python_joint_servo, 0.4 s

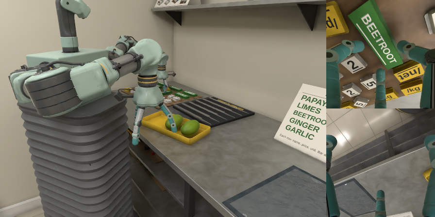R joints 100 31 -83 110 -119 121 129, 439 -109 189, 0 0 -100, 0 100 0, 142, tips 0 -82 147, 71 41 147, -71 41 147. L joints 66 119 -97 76 -94 79 -98, 56 765 39, -1 0 -100, 88 -47 -1, 62, tips 0 39 147, 33 -20 147, -34 -20 146. Torso joints 347. Base. Camera 779 -703 523, -41 84 -36, 90 43 0
right.servo_j([1.745, 0.537, -1.453, 1.922, -2.083, 2.115, 2.255])
right.gripper.move(0.142)
right.move_thumb(0.000, -0.082, 0.147)
right.move_index(0.071, 0.041, 0.147)
right.move_middle(-0.071, 0.041, 0.147)
left.servo_j([1.155, 2.072, -1.688, 1.319, -1.632, 1.375, -1.715])
left.gripper.move(0.062)
left.move_thumb(0.000, 0.039, 0.147)
left.move_index(0.033, -0.020, 0.147)
left.move_middle(-0.034, -0.020, 0.146)
torso.move(0.347)
base.move(0.000, 0.000, 0.000)

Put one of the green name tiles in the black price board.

left.servo_j([1.174, 2.062, -1.726, 1.318, -1.624, 1.342, -1.701])
left.move_index(0.033, -0.021, 0.148)
left.move_middle(-0.033, -0.019, 0.147)
